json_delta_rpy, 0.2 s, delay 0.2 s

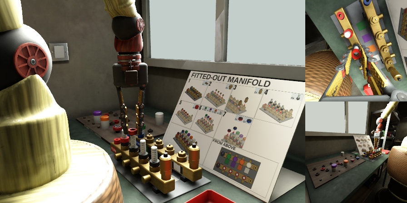R 285 211 988, -1 0 -100, 98 -19 0, 24. Base. Camera 104 -442 1215, 34 91 -22, 93 -36 -3

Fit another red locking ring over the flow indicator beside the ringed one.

{"arm": {"position": {"x": -0.2, "y": -0.7, "z": -10.6}, "grip": 0.16}}
